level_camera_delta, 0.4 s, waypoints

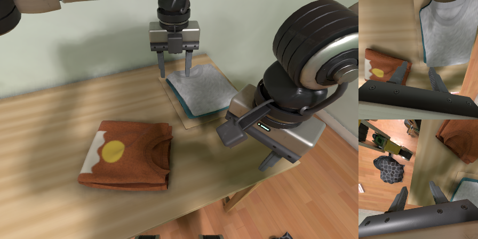R 129 294 153, 0 100 1, -71 0 70, 56. L -11 295 396, 0 100 -4, 100 0 7, 56. Base. Head 0 52. Camera 1263, 0 79 62, 100 0 0

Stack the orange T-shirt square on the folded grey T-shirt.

R452505454500556500500 L480504491497505500500 B500500500
